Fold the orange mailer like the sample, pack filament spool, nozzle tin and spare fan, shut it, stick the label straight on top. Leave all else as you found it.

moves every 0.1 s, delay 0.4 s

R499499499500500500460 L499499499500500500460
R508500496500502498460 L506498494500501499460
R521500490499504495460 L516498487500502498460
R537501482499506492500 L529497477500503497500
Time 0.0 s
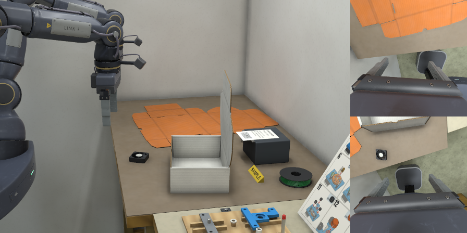C519 R455605562500600500496500400110e393530516 L445612679500600500496500400110e374529656

R551501476499509489500 L540496469499503495500
R559501473498510488460 L545495465499504494460
R560501472498511487460 L547495464499505494460
R551501476498509489460 L547495465499505494460
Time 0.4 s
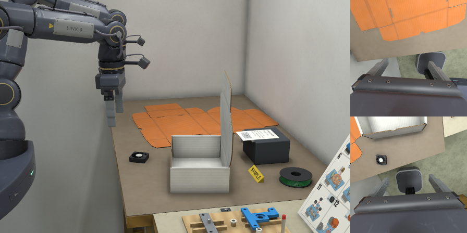C519 R461605560504600499492499400108e394530516 L450611676502600500494500400103e376529657

R538500482499507491460 L547495464499504494460
R522499489499504494460 L547495463499504494462
R508499495500502497472 L545495465499505494500
R501498499500500499500 L545495465499505494500
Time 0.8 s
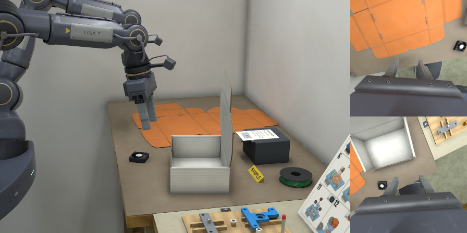C519 R485606549520598495478500403050e402534518 L470610661509600498488499401046e387532656

L547495464499504494500
L546495464499504494500
L545495465499505494500
L539496470500504495500
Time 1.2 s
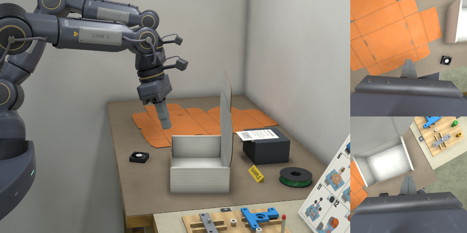C519 R494606545526596493473500404000e406537520 L490608647517599496481499402000e401537653

L529497477500503496500
L516497487
hold
L500499499
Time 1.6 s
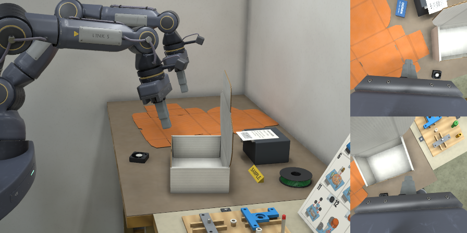C519 R494606545526596493473500404000e406537520 L510606632524597493475499403000e416545645

hold
hold
hold
hold
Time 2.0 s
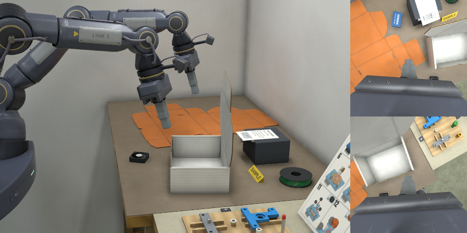C519 R494606545526596493473500404000e406537520 L516606627526596493473500404000e423550640

R498499499 L498498500
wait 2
L498499499
hold
B500500501
L499499500 B502500508
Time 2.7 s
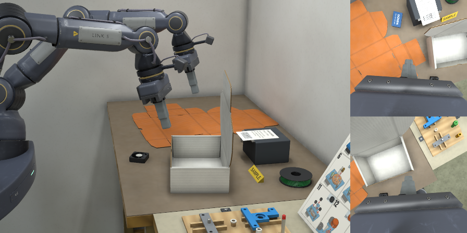C519 R493605545526596493473500404000e406537519 L516605627526596493473500404000e423550640

B505499521
B509498536
B512498550
B514498559
B516498569
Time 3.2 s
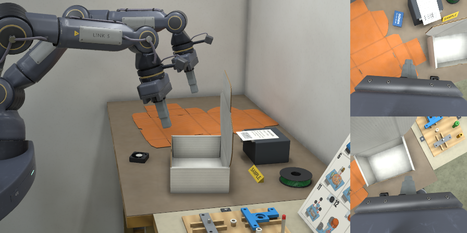C519 R494605547526596493475500403000e407537520 L516605629526596493475500403000e422550641

B517498573
R498499500 B518498575
B518497575
B516498570
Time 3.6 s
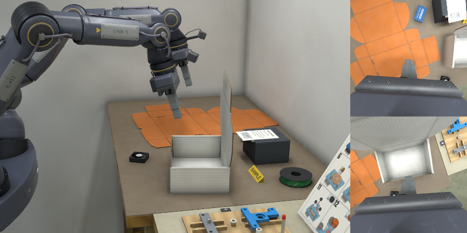C519 R502606570527596497490500401000e418537528 L511605654527596497490500401000e417550650

B515498565
B512498553
B510498542
B507499528
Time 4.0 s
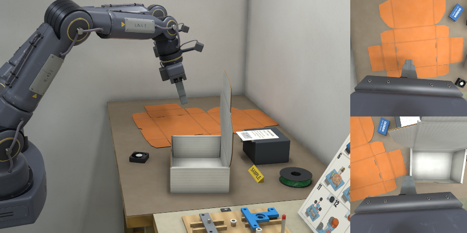C519 R507606603527596503512500401000e434537544 L497606688527596503512500401000e407550663

B503500513
hold
hold
hold
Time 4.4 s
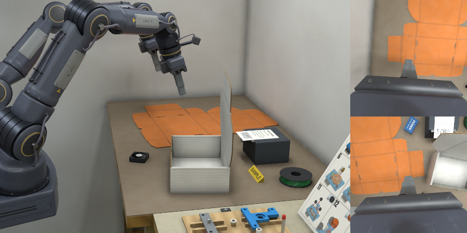C519 R505605626526596507526500403000e443537558 L483605708526596507526500403000e397550671

hold
hold
hold
R510507504501500497500 L507509505503499497500
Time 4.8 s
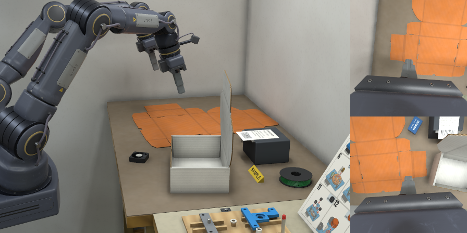C519 R505605628526596507527500404000e444537560 L482605710526596507527500404000e395550672

R523515509502500495500 L517520511505498494500
R536525514502500492500 L527532518508497491500
R544530517503500490500 L533538523510497488500
R547532518503500489500 L535541524511497487500
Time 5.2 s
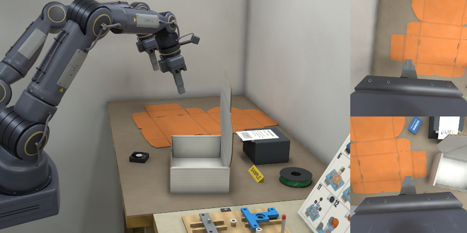C519 R505606628527596508527500404000e444537560 L482606710527596508527500404000e395550672

R547532519503500488500 L536541524511497487500
R547532519503500488500 L534542523511496488500
R547532519504500488500 L530543521510497489500
R546534518504500488500 L521543514507498492500
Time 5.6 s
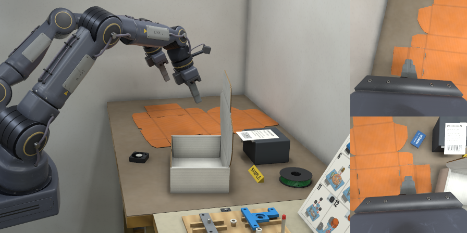C519 R522617635538592511527500404000e450544568 L495620718539590520532508405000e400555674

R542536516503500490500 L510539507
R527537511502500493500 L503526502
R514537504 L501515500501500499500
R505527501501500498500 L499505499
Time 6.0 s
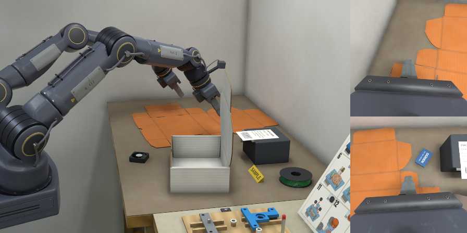C519 R542631643552584515527500404000e457558578 L508639728551579534538516409000e409568675

R502517500 L499504499
R500508500
hold
hold
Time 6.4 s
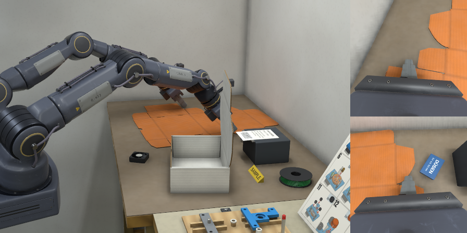C519 R552647647559579516527500404000e463575586 L510648729553577536539516409000e413575676

R496503498 L496502498
R492501498 L492500498
R484500498 L485499498
R475500499499501501500 L477499499
R465500500 L470499502500501501500
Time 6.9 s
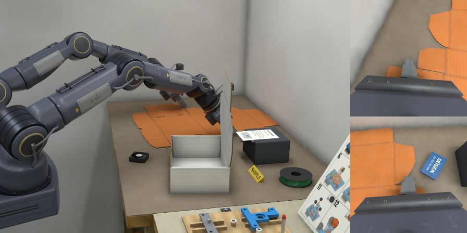C519 R552649647560578517527500404000e463577587 L510648729553576536539516409000e413576675

R458500501500502501500 L466500504500502501500
R456500500 L464500504500503500500
R457500501500502501500 L464499503
R458500500500503501500e476483508 L464499504500502501500
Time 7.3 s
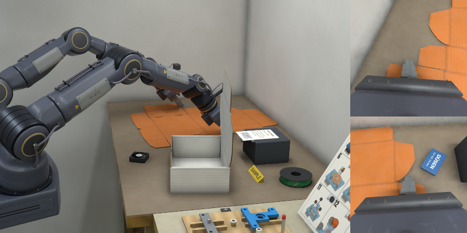C519 R548649647560578516526500404000e460572587 L506648729553577536538516409000e410570676

R458500501 L464500504500502501500
R458500501500502501500 L465500503500502500500
R457500501500502501500 L464499503500502500500
R457500501500502500500 L463499504500502501500
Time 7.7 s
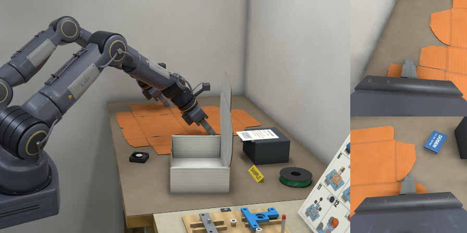C519 R530649648560578515524500403000e449561591 L491648730554577535536516408000e400561679

R458500501499502500500 L465499504500502500500
R463500501500502501500 L469499503500502500500
R469500500500502501500 L474500502
R478500499 L481500500
